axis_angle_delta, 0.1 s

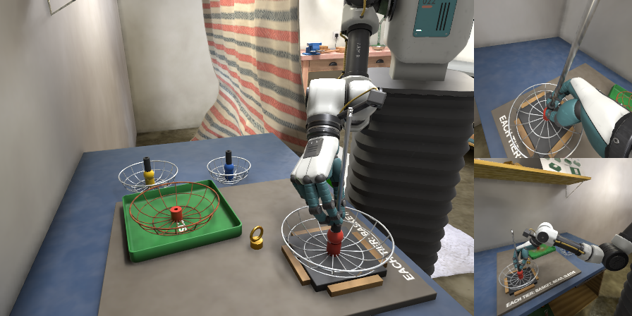R 617 -196 968, 18 38 -91, 91 -42 0, 9, tips 15 35 124, 24 59 125, 7 60 125, -10 43 56, -22 42 51. Base. Camera 1127 -207 1290, -87 -29 -40, -31 95 -2

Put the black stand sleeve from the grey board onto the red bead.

position: 0.0 0.0 -0.1; rotation: -0.51 0.78 -0.37 0.1; gripper: 1.4; thumb: 0.0 -0.3 0.0; index: 0.0 0.3 0.0; middle: 0.0 0.4 0.0; ring: 0.0 0.0 0.0; little: 0.1 -0.1 0.1
base: 0.0 0.0 0.0
